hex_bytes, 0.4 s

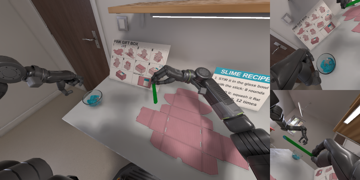R 83 305 351, -84 54 3, -54 -84 3, 0, tips 16 40 123, 23 51 125, 7 50 125, -10 43 56, -22 42 51. L -317 319 329, 5 100 7, -54 8 -84, 22, tips 16 -21 107, 16 -73 108, 6 -44 74, -10 -40 66, -22 -39 59. Base. Head 18 37. Camera 1271, -3 72 70, 100 5 0

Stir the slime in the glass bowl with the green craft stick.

7FE803805800800800FF78008008008008008008008008008008008008008008007F9802803800800800C54800800800800800800800800800800800800800800800802C6D918800800
